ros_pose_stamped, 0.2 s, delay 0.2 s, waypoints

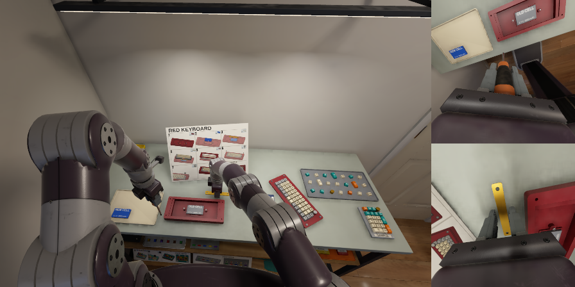R 548 29 872, -1 0 -100, -100 2 1, 28. L 365 255 1113, 0 0 -100, -49 -87 0, 30. Base. Head 4 45. Camera 25 7 1769, 70 4 -71, 6 -100 0
right_pose: {position: {x: 0.5483, y: 0.0288, z: 0.8722}, orientation: {x: 0.700, y: -0.714, z: -0.001, w: 0.002}}
right_gripper: {position: 0.0281}
left_pose: {position: {x: 0.3652, y: 0.2554, z: 1.1132}, orientation: {x: 0.967, y: -0.255, z: 0.000, w: 0.002}}
left_gripper: {position: 0.0302}
base: {forward: 0.0000, left: 0.0000, turn_left: 0.000}
head: {pan: 0.062, tilt: 0.793}

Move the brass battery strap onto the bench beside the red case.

right_pose: {position: {x: 0.5477, y: 0.0285, z: 0.8780}, orientation: {x: 0.701, y: -0.713, z: 0.002, w: 0.004}}
right_gripper: {position: 0.0321}
left_pose: {position: {x: 0.3648, y: 0.2548, z: 1.1137}, orientation: {x: 0.967, y: -0.255, z: 0.000, w: 0.001}}
left_gripper: {position: 0.0000}
base: {forward: 0.0002, left: 0.0003, turn_left: 0.000}
